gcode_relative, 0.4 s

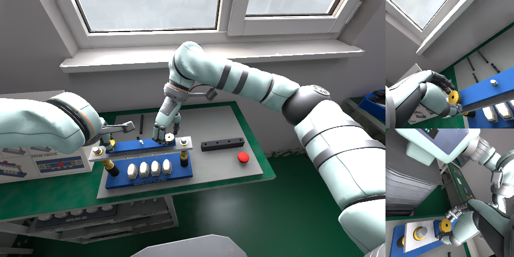R 424 3 206, 0 0 -100, -67 75 0, 32, tips 13 17 105, 20 61 106, 6 61 105. L 424 168 206, 0 -1 -100, -93 -37 1, 32, tips 13 -16 105, 20 -62 106, 5 -61 105. Base. Head -9 41. Camera 149 -13 552, 64 -12 -76, -16 -99 2

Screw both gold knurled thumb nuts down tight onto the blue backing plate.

T1 G91 G1 X-0.1 Y0.6 Z0.4 A-0.1 B0.1 C-4.2 S21.2
T1 M100 (thumb) -0.8 4.3 0.1
T1 M100 (index) 0.1 -6.0 0.1
T1 M100 (middle) 0.0 -3.5 0.1
T2 G91 G1 X0.5 Y-0.6 Z0.0 A-0.1 B-0.4 C-4.3 S19.3
T2 M100 (thumb) 0.0 -6.8 -1.0
T2 M100 (index) -0.9 6.3 -0.9
T2 M100 (middle) 0.0 4.5 -1.0
